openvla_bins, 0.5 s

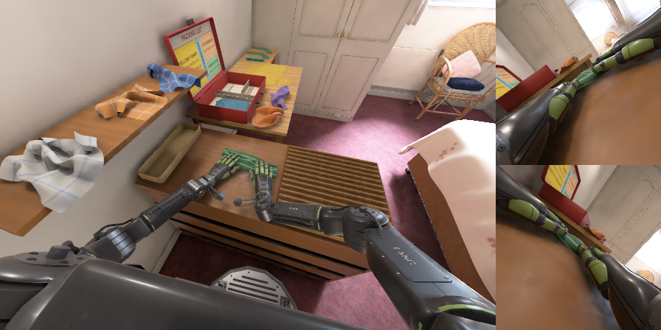R 47 89 803, -3 16 99, 6 -98 17, 29, tips 56 104 74, 27 143 96, 5 152 102, -18 145 97, -40 123 84. L -87 53 828, 31 24 92, -44 90 -9, 30, tips 56 -104 74, 26 -144 97, 4 -154 102, -17 -145 97, -40 -123 85. Base. Head 12 50. Camera 1316, 0 -64 -77

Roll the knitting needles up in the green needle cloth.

128 127 129 128 128 128 77 128 128 128 128 128 128 128 129 128 129 127 128 128 127 128 128 128 129 128 128 128 80 128 128 128 128 128 128 128 128 128 127 128 129 128 128 128 128 128 128 128 128
